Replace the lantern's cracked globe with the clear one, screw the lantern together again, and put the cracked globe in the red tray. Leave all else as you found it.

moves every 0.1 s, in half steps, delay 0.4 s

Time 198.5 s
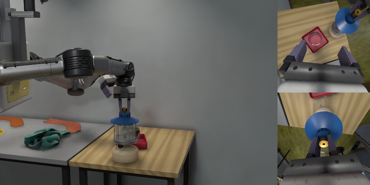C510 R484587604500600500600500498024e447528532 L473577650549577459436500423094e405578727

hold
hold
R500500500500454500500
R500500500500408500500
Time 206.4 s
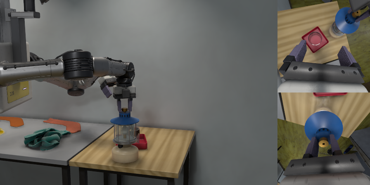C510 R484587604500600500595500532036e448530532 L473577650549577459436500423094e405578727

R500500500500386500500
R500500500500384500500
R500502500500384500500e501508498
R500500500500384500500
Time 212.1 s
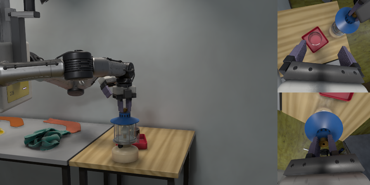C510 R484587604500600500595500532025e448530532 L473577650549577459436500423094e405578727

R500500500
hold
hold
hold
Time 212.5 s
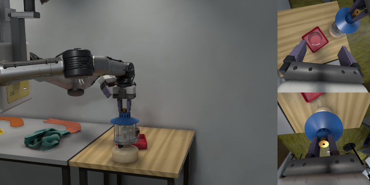C510 R484587604500600500598500482027e447529532 L473577650549577459436500423094e405579727

hold
R500500500500454500500
R500500500500408500500
R500500500500386500500e501512496
R500500500500386500500
R500500500500386500500e501506498
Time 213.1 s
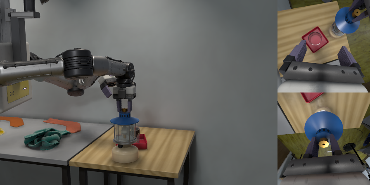C510 R484588604500600500599500483035e447529532 L473577650549577459436500423094e405579727

R500500500499386502500
R500500500499384502500e500506500
R500500500500384500500
R500498500500384500500
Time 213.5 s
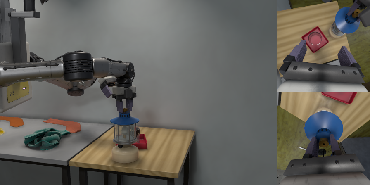C510 R484588604501600500581500559035e448531532 L473577650549577459436500423094e405578727

R500500500500384500500e501504502
R500500500500384500500
R500500500500384500500
R500500500500386500500e501504502
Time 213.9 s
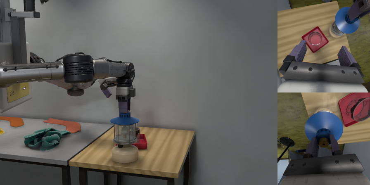C510 R484588604500600500522500598035e448532532 L473577650549577459436500423094e405579727

R500500500500386500500
R500500500500384500500
R500500500500384500500e501504502
R500500500500384500500
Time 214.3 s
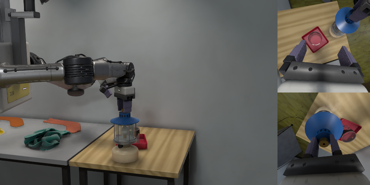C510 R484587604500600500435500576035e448534531 L473577650549577459436500423094e405579727

R500498500500384500500
R500500500500386500500e500500500
R500500500500386500500
R500500500500384500500
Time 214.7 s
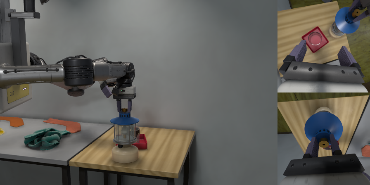C510 R484587604500600500400500504035e448535531 L473577650549577459436500423094e405579727

R500502500500384500500
R500500500500384500500e500500500
R500500500500384500500
R502498501500386500500
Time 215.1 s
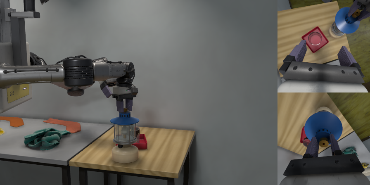C510 R484587604500600500429500430035e448535531 L473577650549577459436500423094e405579727

R500500500500386500465
R500500500500384500500e499500498
R500500500500392500500
R500498500500430500500
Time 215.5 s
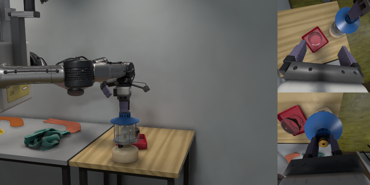C510 R484587604500600500503500400035e448536531 L473577650549577459436500423094e405578727

R500498500500472500500
hold
hold
hold
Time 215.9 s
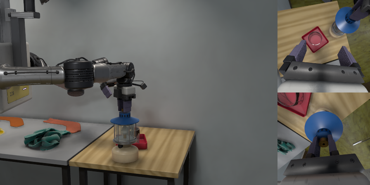C510 R484587604500600500572500431025e448537531 L473577650549577459436500423094e405579727

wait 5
R501498498500546500500
R501498498500592500500e500490500
R501498498500614500500
R500500500500614500500
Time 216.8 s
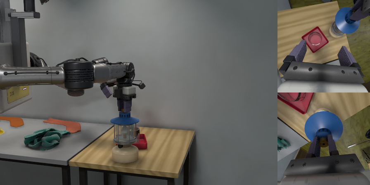C510 R484587604500600500576500435025e448537531 L473577650549577459436500423094e405579727

R500500500500614500500
R501500498500616500500e500492500
R501500498500616500500
R501500498500616500500
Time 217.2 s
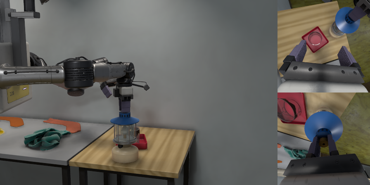C510 R484587604500600500524500403025e448536531 L473577650549577459436500423094e405579727

R501500498500614500500
R501500498500616500500e501494502
R501500498500616500500
R501500498498616499500
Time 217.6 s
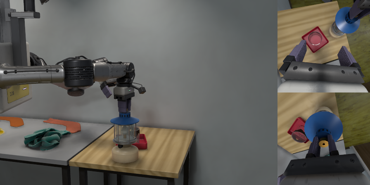C510 R484587604500600500445500416025e448536531 L473577650549577459436500423094e405579727

R501500498498616499500e499492502
R501500498500616500500
R501500498498616499500
R501500498498614499500
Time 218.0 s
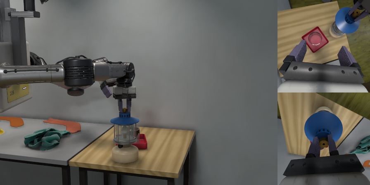C510 R484587604500600500401500483025e448535531 L473577650549577459436500423094e405578727

R501500498500614500500e501490504
R501500498500616500500
R501500498500616500500
R501500498500616500500
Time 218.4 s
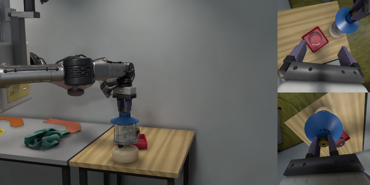C510 R484587604500600500421500561025e448534531 L473577650549577459436500423094e405579727

R501500498500616500500e501488504
R501500498500616500500
R501500498500616500500
R501500498500616500500
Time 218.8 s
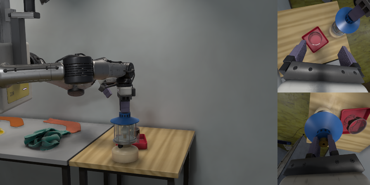C510 R484588604500600500490500600025e448533531 L473577650549577459436500423094e406579727

R501500498500614500500e499490502
R501500498500614500500
R501500498500616500500e499484504
R501500498500608500510
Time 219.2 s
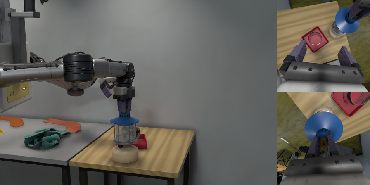C510 R484588604500600500567500575025e448532532 L473577650549577459436500423094e405579727

R501500498500570500500
R501498498500528500500
hold
hold
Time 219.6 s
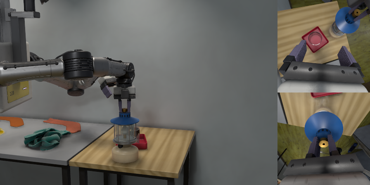C510 R484588604500600500600500503025e448530532 L473577650549577459436500423094e405579727

R499500502
hold
hold
hold
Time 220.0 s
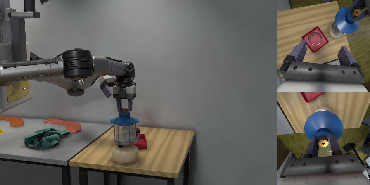C510 R484587604500600500598500481035e447529532 L473577650549577459436500423094e405579727

hold
hold
hold
R500502500
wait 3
R500500500500458500500
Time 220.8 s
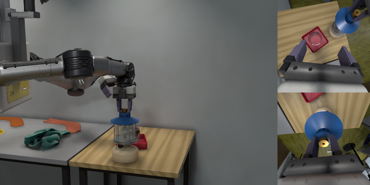C510 R484587604500600500598500482035e448529532 L473577650549577459436500423094e405579727

R500500500500416500500
R500500500500396500500e501506498
R500500500500394500500
R500500500500392500500
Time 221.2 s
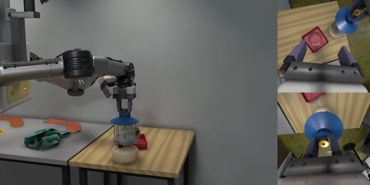C510 R484588604500600500599500484035e448529532 L473577650549577459436500423094e405579727

R500500500500394500500e501508498
R500500500500394500500
R500500500500394500500
R500502500499392502500e499504498
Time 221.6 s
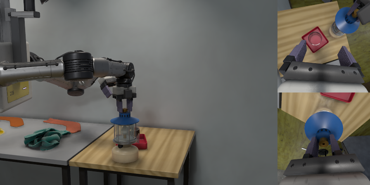C510 R484588604500600500584500554035e448530532 L473577650549577459436500423094e405578727

R500500500500392500500
R500498500500394500500
R500500500500394500500
R500500500500394500500e500504500
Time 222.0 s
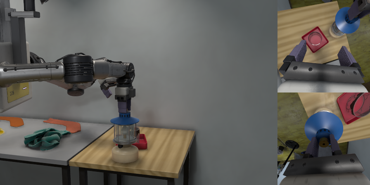C510 R484588604500600500524500597035e448533531 L473577650549577459436500423094e405578727

R500500500500394500500
R500498500500394500500
R500502500500392500500e500502500
R500502500500392500500
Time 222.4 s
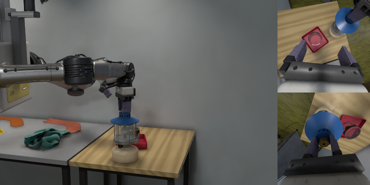C510 R484588604500600500450500587035e448534531 L473577650549577459436500423094e405578727

R500500500500394500500
R500500500500394500500
R500500500500394500465e499500498
R500500500500392500500
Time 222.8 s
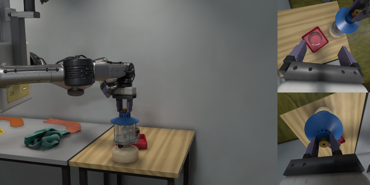C510 R484588604500600500407500537035e448535531 L473577650549577459436500423094e405579727

R500498500500400500500
R500500500500436500500
R500500500500474500500
hold
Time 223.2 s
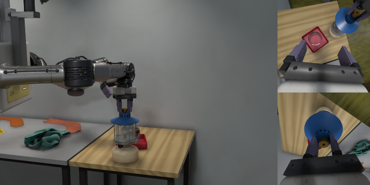C510 R484588604500600500411500454035e448536531 L473577650549577459436500423094e405579727

hold
hold
hold
R500502500500546500500e499494498
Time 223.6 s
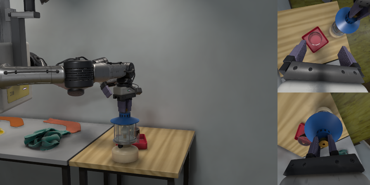C510 R484587604500600500435500424025e448536531 L473577650549577459436500423094e405579727

R498502501500594500500
R498502501500616500500
R499504502500616500500e499494502
R499504502500618500500
R499504502500618500500
R500504500498618499500
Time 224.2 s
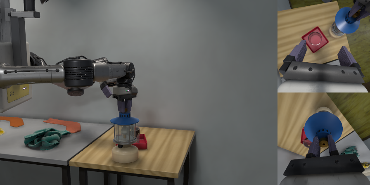C510 R484587604500600500421500439025e448536531 L473577650549577459436500423094e405578727

R500504500498618499500e501494504
R500504500498618499500
R500504500498616499500
R500504500498616499500e499496502
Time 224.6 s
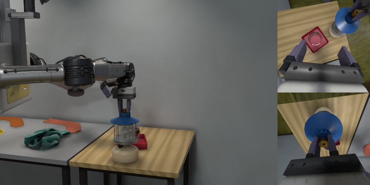C510 R484588604500600500404500528025e448535531 L473577650549577459436500423094e406579727

R502504501498618499500
R502504501498618499500e499492504
R500504500500618500500
R501504498500618500500e501490504
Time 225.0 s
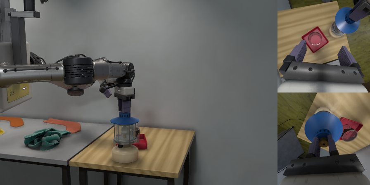C510 R484588604500600500457500590025e448534531 L473577650549577459436500423094e405578727

R501504498500618500500
R501504498500618500500
R501504498500616500500e501494504
R501504498500616500500
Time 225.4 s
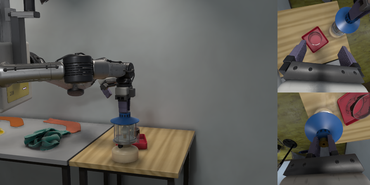C510 R484588604500600500538500592025e448533531 L473577650549577459436500423094e405579727

R501504498500610500511e499492502
R501502498500572500500
R499502498500530500500
hold
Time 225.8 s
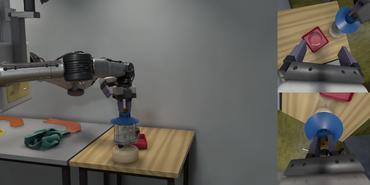C510 R484588604500600500594500534025e448531532 L473577650549577459436500423094e405579727

hold
hold
hold
hold
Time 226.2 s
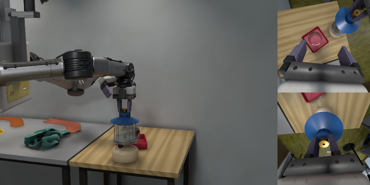C510 R484588604500600500598500482036e448530532 L473577650549577459436500423094e405579727

R500500500500456500500
R502500501500412500500e500502500
R500500500500392500500
R500500500500390500500
R500500500499390502500
